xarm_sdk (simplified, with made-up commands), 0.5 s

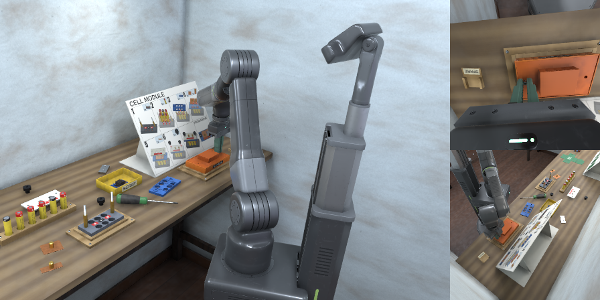R 257 -492 873, 0 0 -100, 41 91 0, 8. Base. Camera 15 1059 1587, 12 -90 -41, -98 -17 8
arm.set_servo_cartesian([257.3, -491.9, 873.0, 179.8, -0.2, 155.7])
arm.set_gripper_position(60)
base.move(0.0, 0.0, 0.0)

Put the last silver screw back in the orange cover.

arm.set_servo_cartesian([258.8, -491.9, 876.6, 179.9, -0.2, 155.7])
arm.set_gripper_position(153)
base.move(-0.1, 0.0, 0.0)
